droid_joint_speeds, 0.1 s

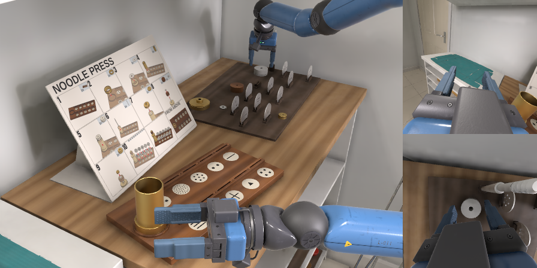R joints 54 50 37 -11 -72 40, 445 -780 56, -1 -31 -95, -100 3 0, 66. L joints 15 -18 117 -4 -10 4, 533 336 191, 96 26 0, 26 -96 0, 63. Torso joints 727. Base. Camera 384 842 670, 15 -85 -50, -98 -18 1

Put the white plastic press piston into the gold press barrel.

[0.00, 0.08, -0.30, -0.01, 0.22, 0.05, 0.30, 0.00, 0.00, 0.00, -0.02, 0.00, 0.02, 0.33, 0.000, 0.000, 0.000, 0.00]
